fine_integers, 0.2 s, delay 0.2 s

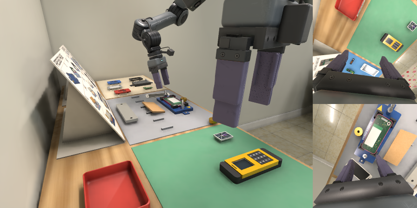R 269 -264 77, -11 22 -97, 89 46 0, 64. L 549 327 216, 5 -3 -100, -98 -18 -4, 94. Base. Camera 776 464 311, -50 -79 -35, -83 55 -5
26891,-26418,7654,-15268,-24955,-1918,6441,54880,32674,21619,-24036,20136,-890,9400,0,0,0

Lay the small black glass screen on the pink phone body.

26816,-29526,7690,-12155,-27532,-895,6441,54864,32657,21621,-24038,20138,-894,9400,4,1,1
